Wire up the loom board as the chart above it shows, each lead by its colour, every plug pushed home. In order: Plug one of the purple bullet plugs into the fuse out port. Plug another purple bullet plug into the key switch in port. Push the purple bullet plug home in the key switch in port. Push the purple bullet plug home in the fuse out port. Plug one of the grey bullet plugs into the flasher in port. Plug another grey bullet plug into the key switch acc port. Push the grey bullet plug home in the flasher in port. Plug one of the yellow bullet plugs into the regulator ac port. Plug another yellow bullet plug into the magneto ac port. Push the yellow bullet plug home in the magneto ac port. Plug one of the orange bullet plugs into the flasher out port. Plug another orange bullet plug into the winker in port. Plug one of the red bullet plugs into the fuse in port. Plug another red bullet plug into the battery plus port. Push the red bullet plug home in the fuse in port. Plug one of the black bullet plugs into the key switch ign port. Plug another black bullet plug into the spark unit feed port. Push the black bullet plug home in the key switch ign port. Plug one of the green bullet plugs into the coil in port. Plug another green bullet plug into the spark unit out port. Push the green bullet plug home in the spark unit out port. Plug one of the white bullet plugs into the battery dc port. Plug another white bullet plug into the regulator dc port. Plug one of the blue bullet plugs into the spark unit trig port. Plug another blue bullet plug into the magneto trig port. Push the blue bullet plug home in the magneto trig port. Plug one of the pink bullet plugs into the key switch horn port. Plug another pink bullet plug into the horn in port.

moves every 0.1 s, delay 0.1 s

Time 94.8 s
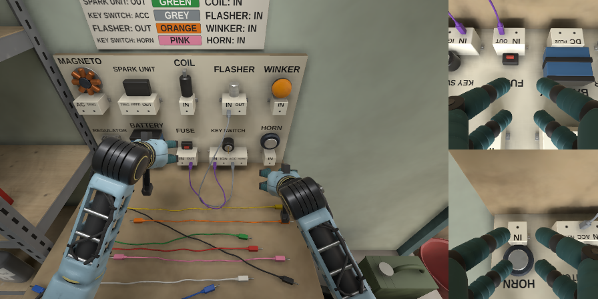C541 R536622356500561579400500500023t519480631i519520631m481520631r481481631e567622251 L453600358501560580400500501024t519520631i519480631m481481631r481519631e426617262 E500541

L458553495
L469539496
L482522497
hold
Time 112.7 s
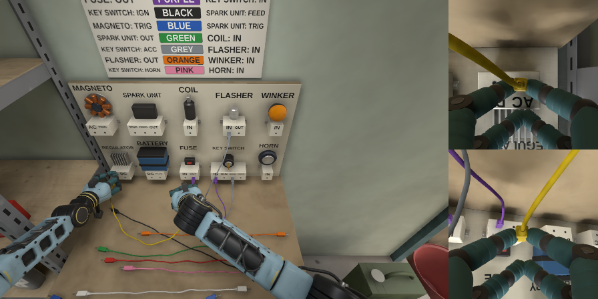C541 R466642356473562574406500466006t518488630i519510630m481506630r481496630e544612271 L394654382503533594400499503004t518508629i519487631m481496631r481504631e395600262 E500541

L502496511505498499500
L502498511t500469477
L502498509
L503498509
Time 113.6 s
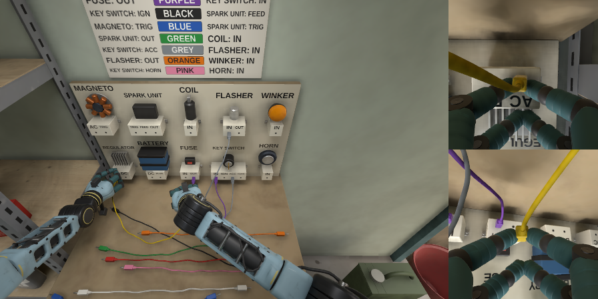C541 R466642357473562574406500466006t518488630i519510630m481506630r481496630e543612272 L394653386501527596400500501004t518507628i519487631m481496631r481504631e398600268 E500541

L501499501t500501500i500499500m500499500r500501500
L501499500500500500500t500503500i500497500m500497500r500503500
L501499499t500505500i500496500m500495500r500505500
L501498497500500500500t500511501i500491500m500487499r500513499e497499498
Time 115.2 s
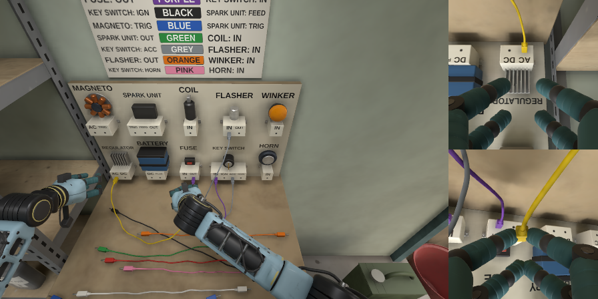C541 R466642356473562574406500466006t518488630i519510630m481506630r481496630e544612271 L395627355499557582400499500023t518520631i519480631m481480631r481520631e396610235 E500541

L511456471496500499500
L509470481495500499500
L506484491
L504493497498501500500
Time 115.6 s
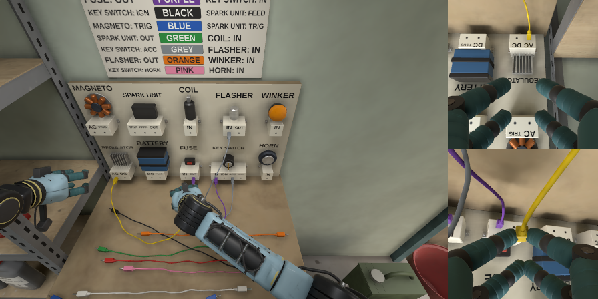C541 R466642356473562574406500466006t518488630i519510630m481506630r481496630e544612271 L398612344499560580400500499023t518520631i519480631m481480631r481520631e392606229 E500541

hold
hold
hold
hold
hold
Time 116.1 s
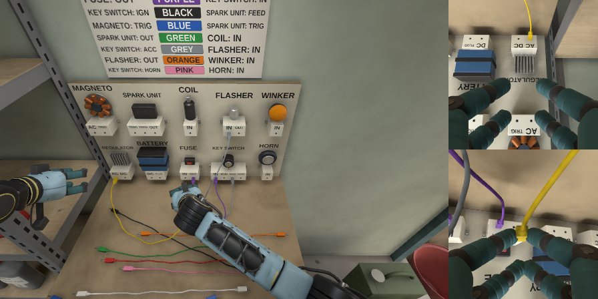C541 R466642356473562574406500466006t518488630i519510630m481506630r481496630e544612271 L399610343500562579400500500023t518520631i519480631m481480631r481520631e391605230 E500541

L502499500
hold
L502498499
hold
hold
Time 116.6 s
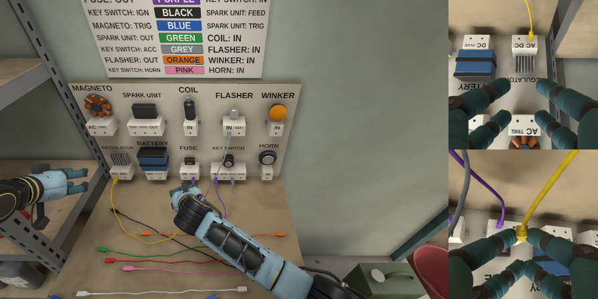C541 R466642356473562574406500466006t518488630i519510630m481506630r481496630e544612271 L399610344500562578400500500023t518520631i519480631m481480631r481520631e391605230 E500541

hold
hold
R502499499 L503499500 B500501500
R504499499 L505499500e503503504 B500502501
R507500500 L507499501 B500503503
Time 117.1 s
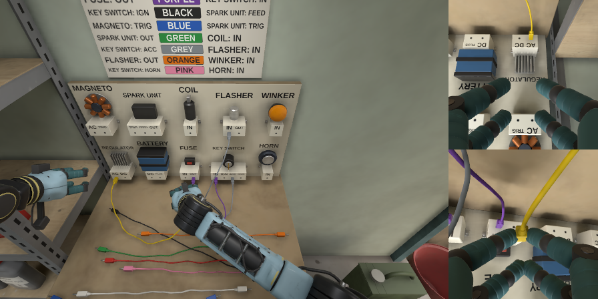C541 R466642356473562574406500466006t518488630i519510630m481506630r481496630e544612271 L399610344500562579400500500023t518520631i519480631m481480631r481520631e390605230 E500541

R510500500500501500500 L509500501500501500500 B500504504
R513499500 L511500502 B500505505
R515499500500502500500 L514500503500502500500 B500506505
R517499500 L517499504 B500507506
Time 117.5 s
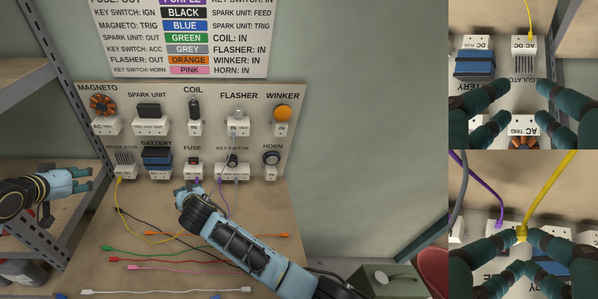C541 R470642356474562574406500467006t518488630i519510630m481506630r481496630e546613270 L402610345500562578400500501023t518520631i519480631m481480631r481520631e392606232 E500541

R519500500500502500500 L519498504500502500500 B500509507
R522500501500502500500 L521499505500502500500 B500510509
R524499501500502500500 L523499505 B500510509
R526499500500502500500 L525499506500503500500 B500511510
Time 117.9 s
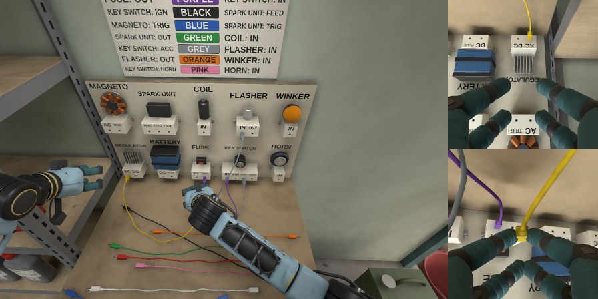C541 R476642357476562575405500469006t518488630i519510630m481506630r481496630e551614269 L409610347502562578400500503023t518520631i519480631m481480631r481520631e392606235 E500541

R529500500500503500500 L529498506500503500500 B501512511
R530500500500503500500 L530498506500503500500 B501513511
R531499501500503500500 L531499507500503499500 B500514512
R533499500500503500500 L532500507500504500500 B500515513
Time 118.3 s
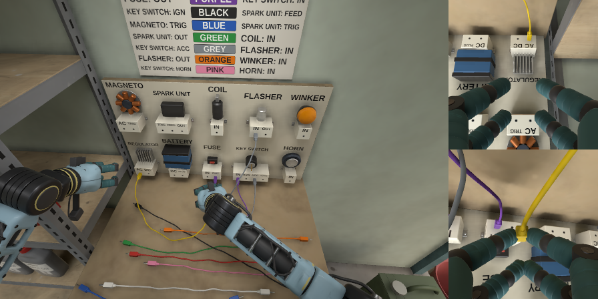C541 R486642357478562575404500472006t518488630i519510630m481506630r481496630e558616268 L418610349504562578400500506023t518520631i519480631m481480631r481520631e394607240 E500541

R535499498500504500500 L534499506501504500500e513507518 B500515513
R536499499500504500500 L536499506501504500500 B500515513
R538500499500504500500 L537499506500504500500 B500516514
R539500498500504500500 L538499506500504500500 B500516515
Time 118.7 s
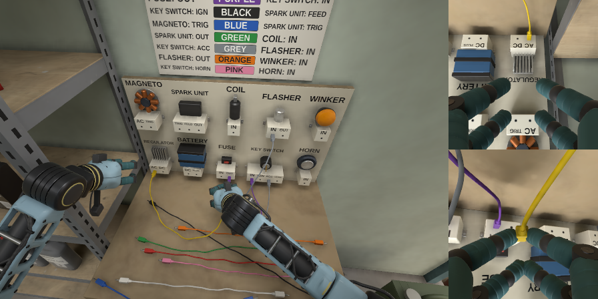C541 R498642357481562576403500476006t518488630i519510630m481506630r481496630e566617265 L430610352508562578401500510023t518520631i519480631m481480631r481520631e398609246 E500541

R539500498501504500500 L538499506500504499500 B500517515
R539500497500504500500 L539499506500504499500 B500517515
R540499497500504500500 L539499505500504500500 B500517515
R540499496500504500500 L540499505500504500500 B500517515
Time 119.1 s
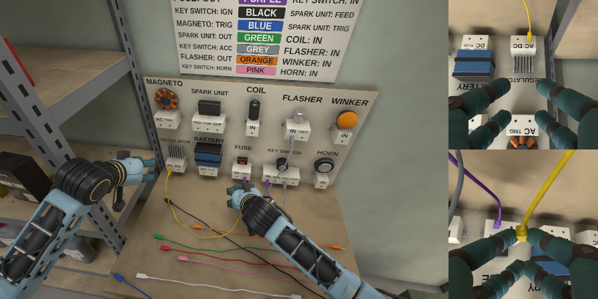C541 R512642357484562577402500480006t518488630i519510630m481506630r481496630e575617261 L444610355512562577401500515023t518520631i519480631m481480631r481520631e403611253 E500541

R540499496500504500500 L541499504500504500500 B501517515
R540500496500504500500 L540499504501504500500e524505517 B501517515
R539500496500504500500 L540499504501504500500 B500517515
R539500495 L539499503500504500500 B500517515
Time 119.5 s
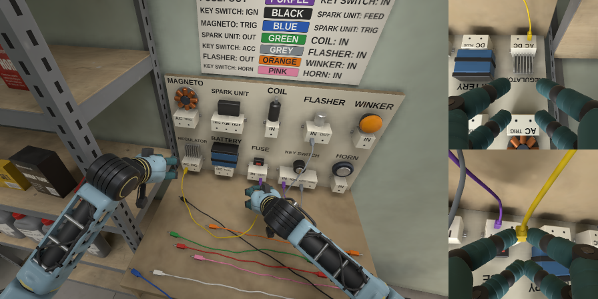C541 R526642356488562577401500485006t518488630i519510630m481506630r481496630e584616257 L458610357515562577402500519023t518520631i519480631m481480631r481520631e410612260 E500541

R537499493501503499500 L538498502500504500500 B500517514
R537499494500504499500 L537499502500504499500 B500517514
R536499494500504500500 L537500502500504499500 B500516514
R535499494500504500500 L535499501 B500515514
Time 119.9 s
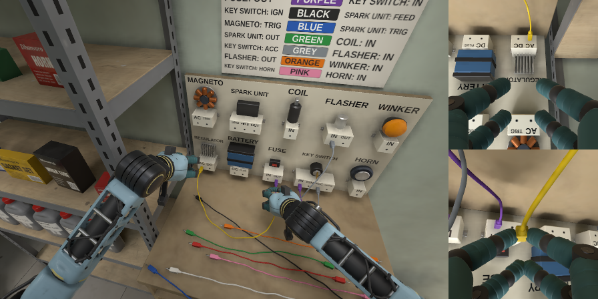C541 R539642354492562578401500489006t518488630i519510630m481506630r481496630e592613252 L471610358519562576403500524023t518520631i519480631m481480631r481520631e418613265 E500541

R534500494500503500500t501515493i499475485 L534499500500503500500 B500514513
R532500493500503500500i499475485 L533499500500503500500 B500514512
R530499493500503500500i499475485 L531499499500504500500 B500513511
R528499493500503500500i499475486m500476485 L528499499 B500513511
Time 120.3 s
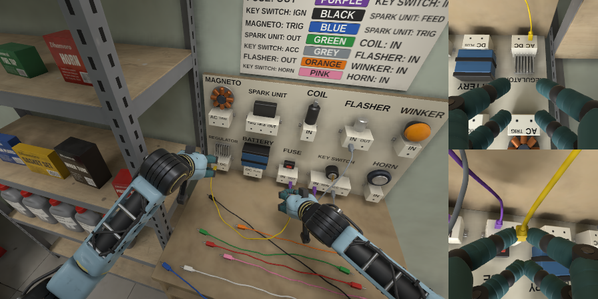C541 R551642352494562578400500493006t519488630i519510630m481506630r481496630e599610247 L483610359521562575404500527023t518520631i519480631m481480631r481520631e425613269 E500541

R526499494500503500500i499475486 L526499499501503500500 B501512510
R524499494 L524499499 B501511509
R522500494500502499500 L523500499500503500500 B500509509
R520500495500502499500 L521500499 B500508508
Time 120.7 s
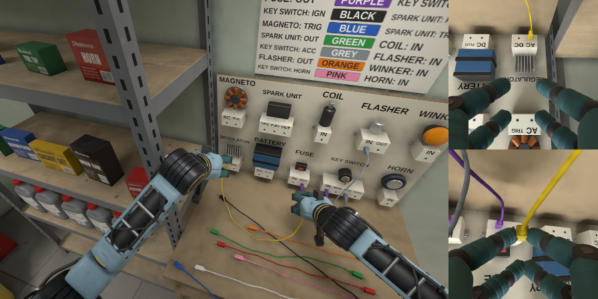C541 R560642350496562578400500496006t519488630i519510630m481506630r481496630e605606244 L493610359523562575405500530023t518520631i519480631m481480631r481520631e430612272 E500541

R518499494500503500500 L519499498500502500500 B500508507
R515499495 L515499499 B500507506
R512499496 L512499499500502499500 B500506505
R509499496500501500500 L510499499 B500504504
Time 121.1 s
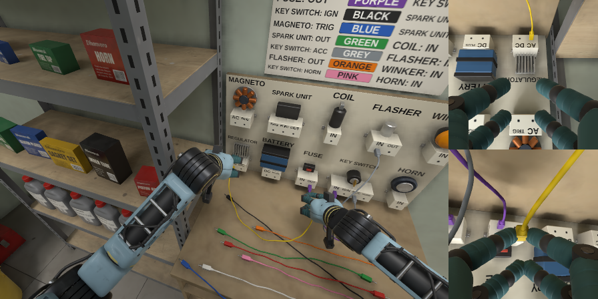C541 R566642349499562578400500498006t519488630i519510630m481506630r481496630e608603241 L499610359525562574405500532023t518520631i519480631m481480631r481520631e434611274 E500541

R507499497 L508499498 B500503503
R505499498 L505499498e507501499 B500502502
R503500498 L503499498
hold
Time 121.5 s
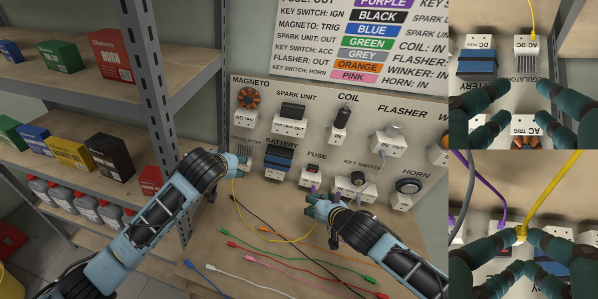C541 R569642348499562578400500499006t519488630i519510630m481506630r481496630e609601240 L502610359526562574406500533023t518520631i519480631m481480631r481520631e436611274 E500541

hold
hold
hold
R487492506500502500500 L498505496
R475484514501504500500 L497512494
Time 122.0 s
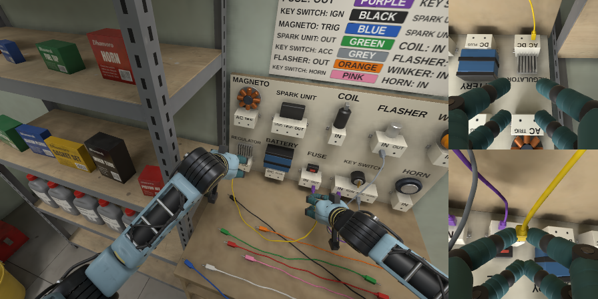C541 R569643348499562578400500499006t519488630i519510630m481506630r481496630e609601240 L502610359526562574406500533023t518520631i519480631m481480631r481520631e436611274 E500541

R458474524502506500500 L496520490
R447467531502508499500 L495526488
R440462535502509499500 L495529486
R438460536502509499500 L495530486
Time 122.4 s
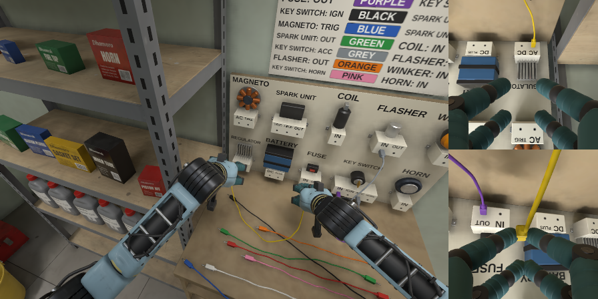C541 R557635355504561579400500506006t519488630i519510630m481506630r481496630e599608250 L501616356526562574406500533023t518520631i519480631m481480631r481520631e434614270 E500541

R437460535502509500500 L496530486500499500500
R437460535503509500500t499519491i500470481m500471480r500530479 L496530486
R438460535503509500500t499523488i500466476m500467475r500534473 L496531485
R438460535503509499500t500526485i500462470m500463469r500538467 L496530485
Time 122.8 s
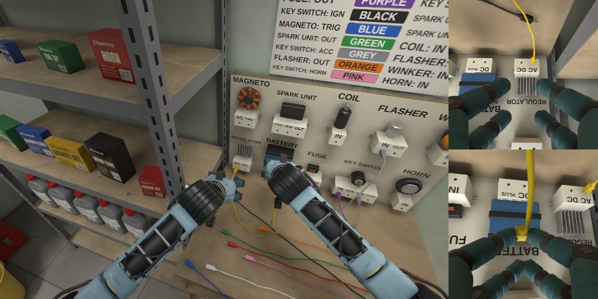C541 R536622368514559579402500517006t519488630i519510630m481506630r481496630e577611269 L500627352526562574405500533023t518520631i519480631m481480631r481520631e431617263 E500541

R438461535503509499500t500529482i500459465m500460464r500541462 L496530485501500500500
R440462534502509500500t501531479i500456459m500457458r500543456 L496529486
R450468528502507500500t500532477i500455456m500456454r500544452 L498525488
R463476520502505500500t500532478 L498518491
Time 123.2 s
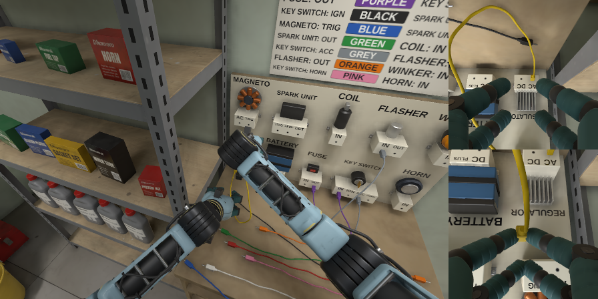C541 R515608381524557579404501529005t518489629i519510630m481506630r481497630e553600285 L499637347525561575405500532023t518520631i519480631m481480631r481520631e429620257 E500541

R480487511m500457455 L499510494
hold
R500499501t500530480i500456459m500458458r500542456
Rt500525485i500461468m500462467r500538465
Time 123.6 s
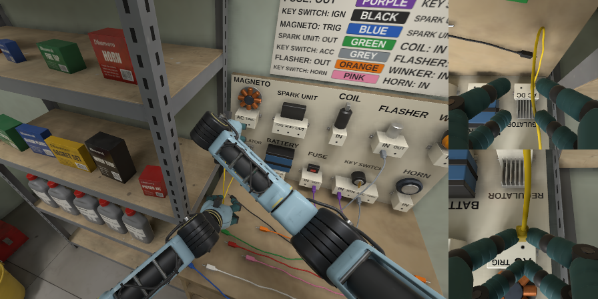C541 R505602387528556578406501533004t518489629i519510630m481505630r481497630e542590290 L499642345526561575405500532023t518520631i519480631m481480631r481520631e428621254 E500541

Rt500520490i500467477m500468476r500533475
Rt500515494i500473484m500475484r500526483
Rt501514494i500475485m500476485r500525484
L500500499
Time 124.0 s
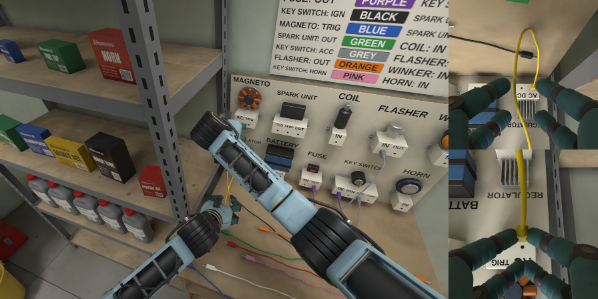C541 R505602387527556578406500533005t518488630i519510630m481506630r481496630e541590290 L499642345525562575405500532023t518520631i519480631m481480631r481520631e427621254 E500541

L499500499
hold
hold
hold
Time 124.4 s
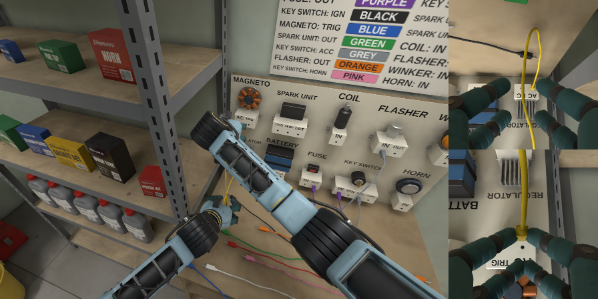C541 R505602387527556578406500533006t519488630i519510630m481506630r481496631e541591290 L498643345526562575405500532023t518520631i519480631m481480631r481520631e427621254 E500541

hold
hold
hold
hold
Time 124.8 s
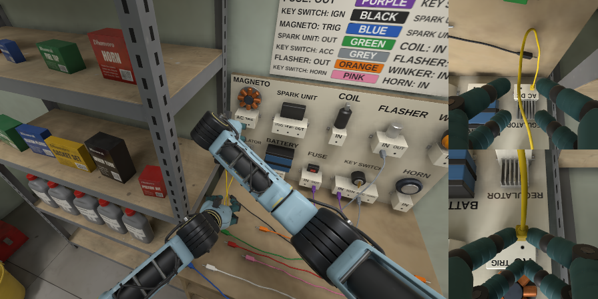C541 R505602387527556578406500533006t519488630i519510630m481506630r481496631e541591290 L498643345526562575405500532023t518520631i519480631m481480631r481520631e427621254 E500541

hold
R502497504507496497500
R504495510513493494500
R506496513512494494500
R506498512t499517492i501473483m500473482r500528481
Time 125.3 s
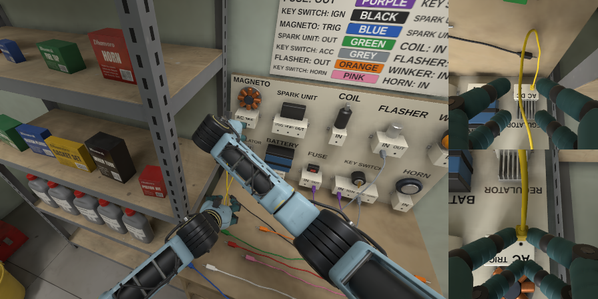C541 R506601389526550583404501530006t519488630i519510630m481506630r481496631e544592289 L498643345526562575405500532023t518520631i519480631m481480631r481520631e427621254 E500541

R505499509502499499500i501473484m500474483r500527481
R503499507t500515493i501475486m500476485r500525483
R503499506i501475486 L500499499
R503498506501500500500i501475486
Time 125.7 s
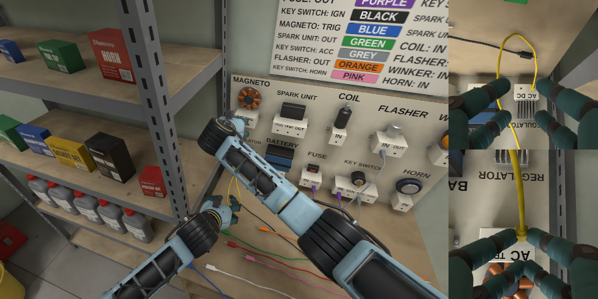C541 R507601393525544586404502527006t518488630i519510630m481506630r481496631e545591290 L498643345525562575405500532023t518520631i519480631m481480631r481520631e427621254 E500541

R504498505504500499500
R504498505507501498500
R504498503
R503499503504501499500t500519491i501470481m500471480r500530479
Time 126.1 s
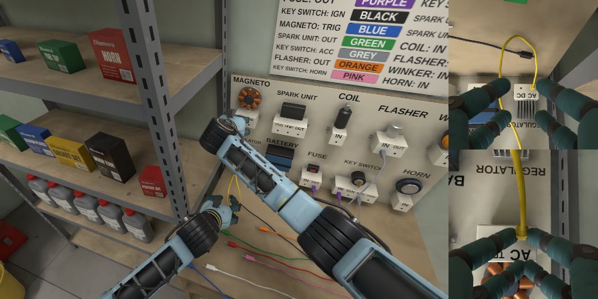C541 R508600395526541588404502527006t519488630i519510630m481506630r481496631e545591291 L498642345526562575405500532023t518520631i519480631m481480631r481520631e427621254 E500541

Rt499523488i501466476m500467475r500534473
R503500502t499526485i501462470m500463469r500538467
Rt499529482i501459465m500460463r500541461
Rt500531479i501456459m500457458r500543455
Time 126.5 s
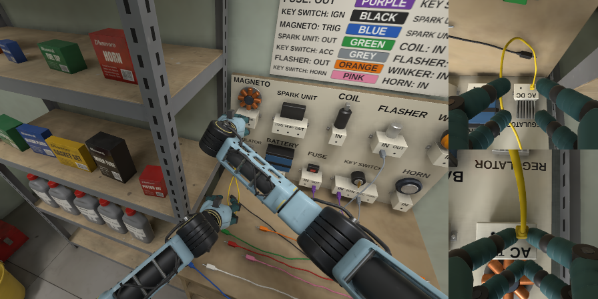C541 R508600396527538589404502528005t518488630i519510630m481506630r481496630e545591291 L498643345526561575405500532023t518520631i519480631m481480631r481520631e427621255 E500541

Rt500532477i501455456m500457454r500544452
Rt500532478m500457455
R504500503505502499500
R506499504509504498500
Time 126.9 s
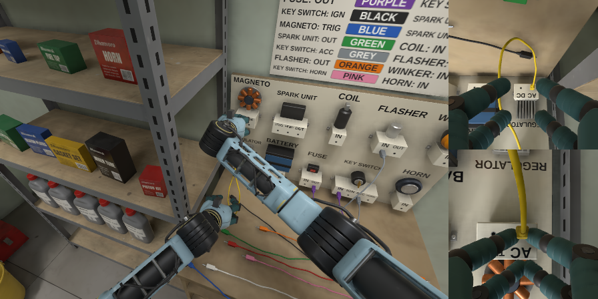C541 R508600396527538589404502528004t518489629i519510630m481505630r481497630e545591291 L498643345526561575405500532023t518520631i519480631m481480631r481520631e427621255 E500541

R507500507511504498500
R508500507509504499500
R510501510506503499500
R511502512
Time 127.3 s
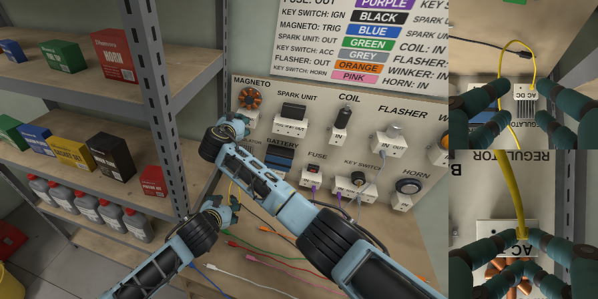C541 R509600397531529591405500532004t518489629i519510630m481505630r481497630e544591291 L498642345526561575405500532023t518520631i519480631m481480631r481520631e428621255 E500541

R510503512
R510503509
R509503506
hold
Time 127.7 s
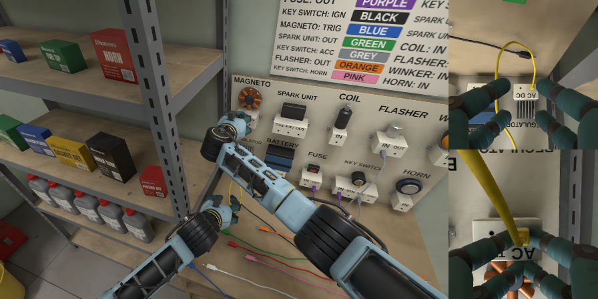C541 R511600400532526591406500533004t518489629i519510630m481505630r481497630e543589292 L499643345526561575405500532023t518520631i519480631m481480631r481520631e428621255 E500541

hold
hold
hold
hold
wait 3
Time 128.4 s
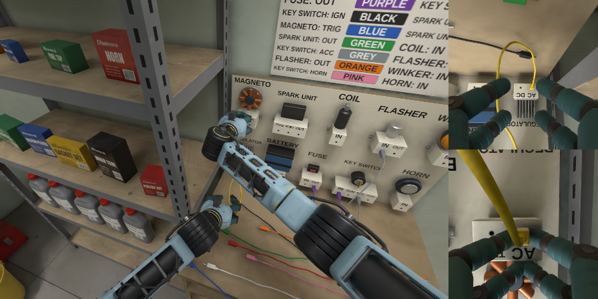C541 R511600401531526591405500532004t518489629i519510630m481505630r481497630e544589292 L499642346526561575405500532023t518520631i519480631m481480631r481520631e429621256 E500541

hold
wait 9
R507502504t500521488i500468478m500469476r500532475
R505500502t500504498i500494497m500494497r500506497
R503499501t500498500i500502500m500502500r500498500
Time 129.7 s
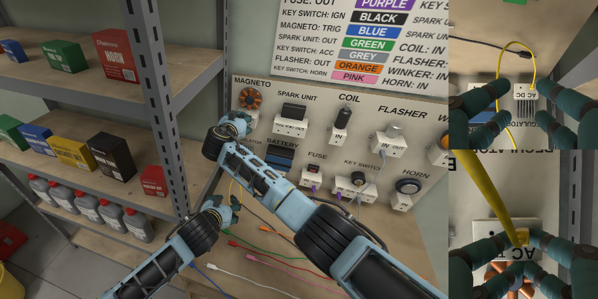C541 R511600401531526591405500533005t518489629i519510630m481506630r481496630e544589292 L499642346526561575405500532023t518520631i519480631m481480631r481520631e428621256 E500541

R502499500t500496500i500503500m500503500r500496500
R500498499
R500498497
R499499494m500501500
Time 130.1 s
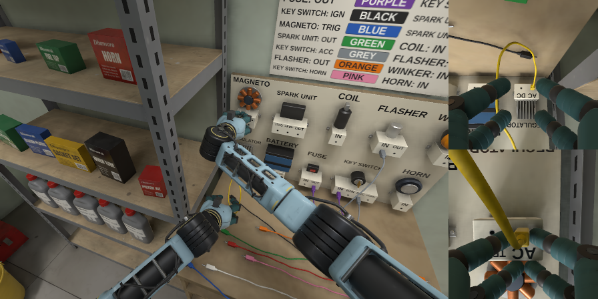C541 R510600399532526591406500533011t518485629i519513629m481509630r481493630e542589291 L498643345526562575405500532023t518520631i519480631m481480631r481520631e427621254 E500541

R497501489t500502500i500502501
R493501477t500504500i500501501
R490500469i500499500
R492500474i500499500
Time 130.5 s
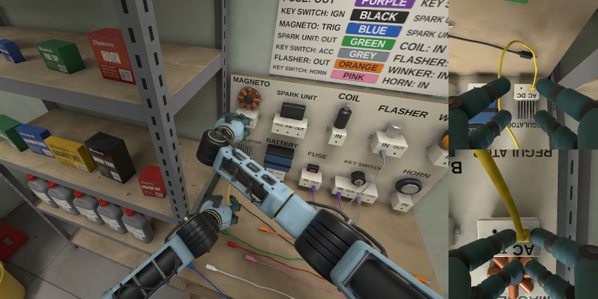C541 R508600395532526591406500533011t518487629i519514630m481509630r481492630e543591290 L498643345526562575405500532023t518520631i519480631m481480631r481520631e427621254 E500541

R496500485t500501500m500501500r500499500
Rt500498501i500501500m500506500r500492500
Rt501496502i500502501m500506501
Rt501496502m500505501
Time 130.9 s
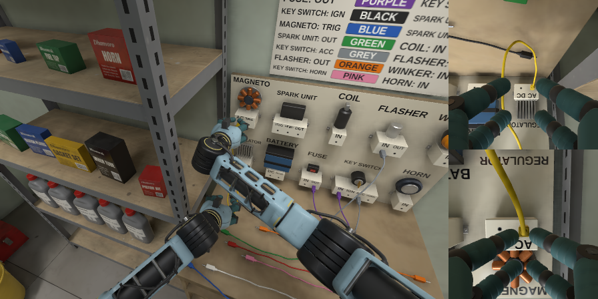C541 R507600390532526591406500533010t518488629i519514630m481512630r481489631e545595288 L498643345526562575405500532023t518520631i519480631m481480631r481520631e427621254 E500541

Rt501502501i500497501m500497501r500503501
R501498500r500504501
R502499503t500505500i500496500m500495500
R504499507t500504499i500494498m500494498r500506498
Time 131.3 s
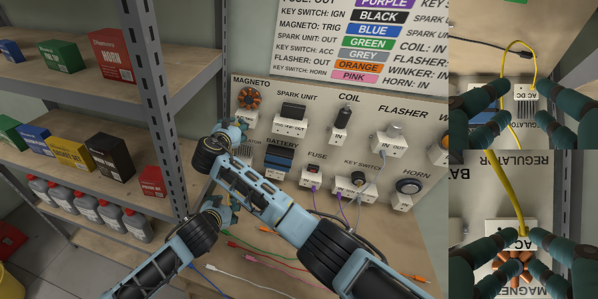C541 R507600390532526591406500534008t519488631i519512631m481512631r481488631e544595288 L498643345526562575405500532023t518520631i519480631m481480631r481520631e427621254 E500541

R505500509t500512495i500482492m500482491r500518491
R507501510t500504498i500494497m500493497r500507497
R508501511t500508497i500488495m500489495r500512495
R510502514t500510496i500484493m500486493r500515493
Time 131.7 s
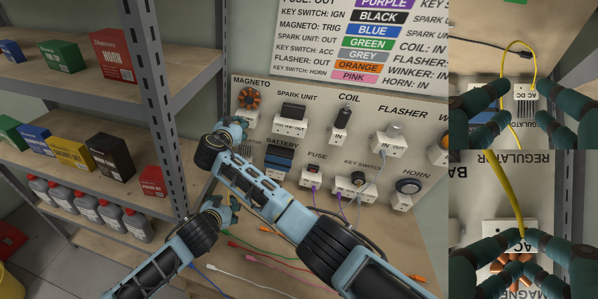C541 R508600393532526591406500533001t519492630i519509629m481506629r481494629e544594289 L498642345526561575405500532023t518520631i519480631m481480631r481520631e427621255 E500541

R510502515t500512494i500480490m500482490r500519490
R510503514t500513494
Rt500512494
Rt500514494i500478489m500479488r500520488
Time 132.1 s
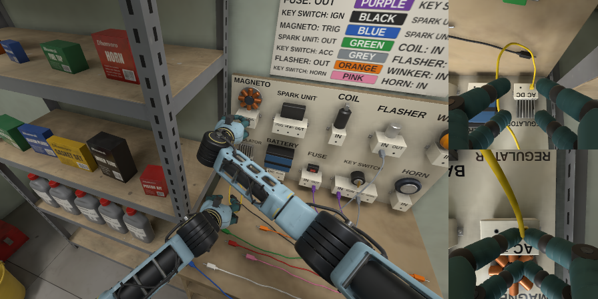C541 R509600396532527591406500533000t519492629i519508629m481506629r481495629e544592291 L499642346526561575405500532023t518520631i519480631m481480631r481520631e428621256 E500541

Rt500515493i500477488m500478487r500521487
Rt500516492i500476486m500477485r500523485
R508503509i500476487m500478486r500522486 L502501503
R506502507t500510496i500484492m500485492r500514492 L504496502499501500500
R504501504t500498500i500499499m500501499r500499499 L506491501499503500500
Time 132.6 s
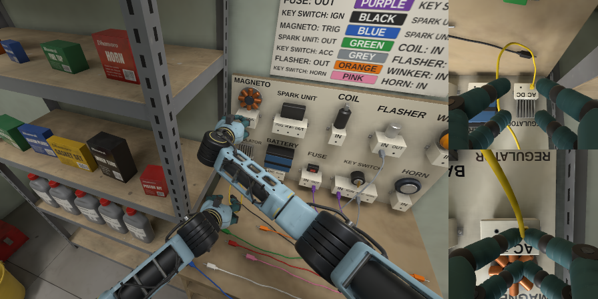C541 R509600396532527591406500533000t519492629i519508629m481505629r481495629e544592291 L499642346526561575405500532023t518520631i519480631m481480631r481520631e428621256 E500541

R502501502500500500500t500490502i500510502m500513502r500487502 L509484499500505500500
R500500501t500488503i500512503m500514502r500486502 L510479498500507500500
R499499498t499488502i500512503 L510475496500508500500
R497495492500500500500t500495501 L510472494500509500500
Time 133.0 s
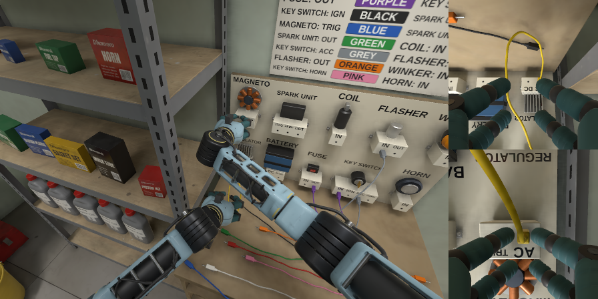C541 R508601395532528591406500533018t519482631i519517631m481516631r481484631e543592289 L501637344530562572408500538023t518520631i519480631m481480631r481520631e427620256 E500541

R494487481495500502500t500499500i500502500 L509472492500509500500
R492480470488500504500t500502500i500499500r500499500 L510472493501509500500
R496474455480500506500 L510473495500508500500
R506473444475500506500 L511473496500508500500e503495512
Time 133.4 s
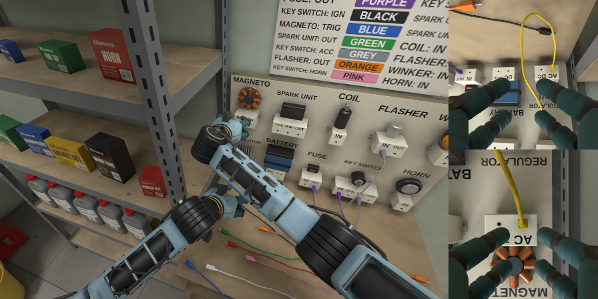C541 R506596388531536588406500533024t519480631i519520631m481519631r481481631e544593289 L504627342538562569412500548023t518520631i519480631m481480631r481520631e426618260 E500541

R528480441479500503500e522513495 L511473495500508500500
R551490445486500499500 L511473495500509500500
R566499449492500495500 L511474495500509500500
R572504452495501494500 L511474495500508500500
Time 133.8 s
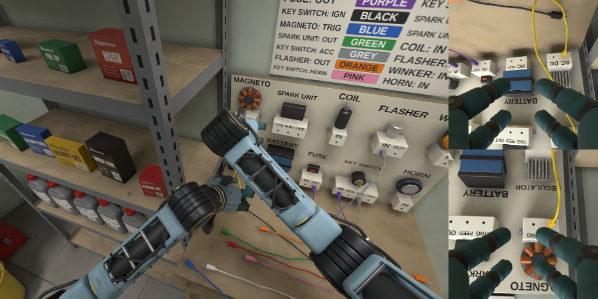C541 R517591369529555578405505531023t519481631i519520631m481519631r481480631e551598287 L508618341545562565418500557023t518520631i519480631m481480631r481520631e427616265 E500541

R571510452496505495500 L508478495500507500500
R568517452498510498500 L506484496500505500500
R563526451500516501500 L503490498
R560534452502520504500
